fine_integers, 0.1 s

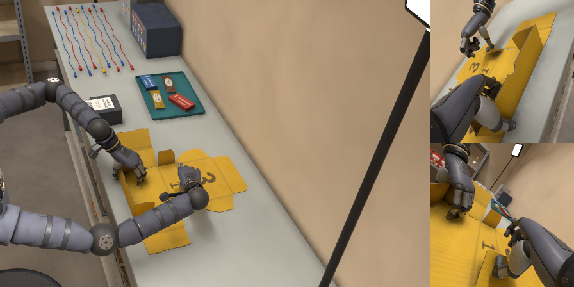R 692 -67 52, 8 50 -86, 17 85 50, 27, tips 16 18 106, 16 76 108, 6 43 74, -10 40 66, -22 39 59. L 529 38 16, 1 -1 -100, -82 58 -2, 69, tips 16 -3 125, 20 -88 125, 4 -86 124, -12 -82 122, -27 -84 109. Base. Camera 215 -1194 1260, 36 68 -64, 92 -39 10
69227,-6739,5220,2949,29877,8084,2721,1575,1762,10638,1615,7626,10770,587,4341,7407,-985,4006,6640,-2164,3950,5912,52910,3768,1601,-14442,27832,-230,6886,1566,-320,12465,2050,-8778,12510,366,-8633,12436,-1249,-8169,12171,-2747,-8429,10875,0,0,0

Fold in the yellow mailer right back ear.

69273,-9031,6136,2073,29668,6398,2111,1675,2362,10538,1715,7226,10670,587,4341,7207,-985,4006,6440,-2065,3950,5812,52641,4025,-448,-14575,28139,730,6771,1534,-376,12475,2145,-8715,12578,396,-8644,12500,-1253,-8207,12169,-2759,-8468,10903,1,0,-4
